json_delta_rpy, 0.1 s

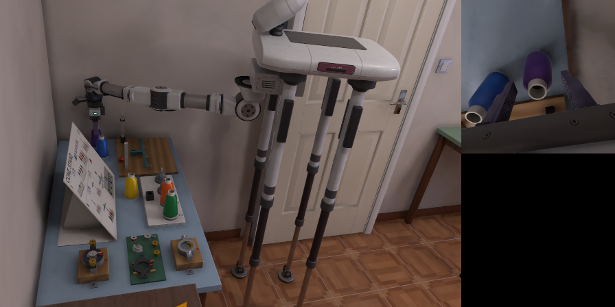R 921 -193 92, 0 0 -100, 26 -97 0, 68. Base. Camera 432 1552 998, -8 -87 -49, -99 3 11

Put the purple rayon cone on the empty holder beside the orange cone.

{"arm": {"position": {"x": -0.1, "y": 0.0, "z": -0.8}, "grip": 0.62}}
